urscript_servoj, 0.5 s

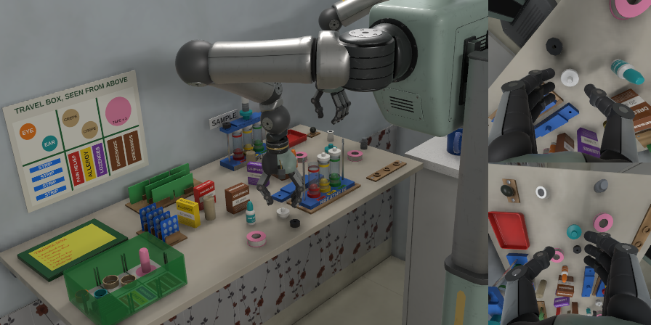R joints 104 35 -125 92 -62 10 -40, 566 -238 1040, 0 1 -100, -99 -13 0, 47, tips 0 -33 145, 23 31 146, 0 32 147, -23 31 147. L joints 91 36 -121 119 -61 -12 34, 394 163 960, -2 -3 -100, 71 71 -4, 47, tips 0 33 145, 23 -31 147, 0 -31 146, -23 -31 146. Torso joints 900. Base. Camera -643 1193 1759, 68 -59 -42, -68 -73 -6
servoj([1.8172, 0.6040, -2.1762, 1.6144, -1.0906, 0.1791, -0.7035]) # right
rq_move(160) # right
set_thumb([0.000, -0.033, 0.145]) # right
set_index([0.023, 0.031, 0.146]) # right
set_middle([0.000, 0.032, 0.147]) # right
set_ring([-0.023, 0.031, 0.147]) # right
servoj([1.5901, 0.6318, -2.1153, 2.0772, -1.0625, -0.2106, 0.5912]) # left
rq_move(160) # left
set_thumb([0.000, 0.033, 0.145]) # left
set_index([0.023, -0.031, 0.147]) # left
set_middle([0.000, -0.031, 0.146]) # left
set_ring([-0.023, -0.031, 0.146]) # left
set_torso([0.900])
set_base([0.000, 0.000, 0.0000])

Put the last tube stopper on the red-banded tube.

servoj([1.8161, 0.6041, -2.1765, 1.6141, -1.0896, 0.1784, -0.7037]) # right
set_index([0.023, 0.031, 0.147]) # right
servoj([1.5351, 0.6033, -2.1542, 2.0134, -0.9998, -0.2482, 0.5494]) # left
set_base([0.000, 0.000, -0.0003])
